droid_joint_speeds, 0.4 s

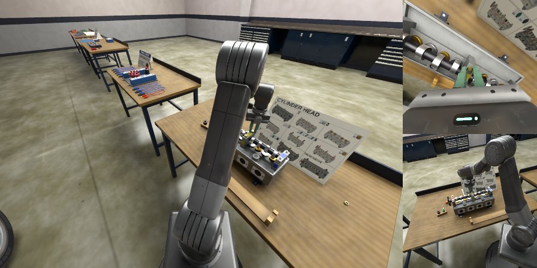R joints 26 38 73 0 68 169, 521 -298 196, 0 1 -100, -27 -96 -1, 15. Torso joints 453. Base. Camera -84 -3 703, 75 -1 -66, -2 -100 0

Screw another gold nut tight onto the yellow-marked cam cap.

[0.00, 0.00, 0.00, 0.00, 0.00, 0.00, 0.73, 0.000, 0.000, 0.000, 0.000]
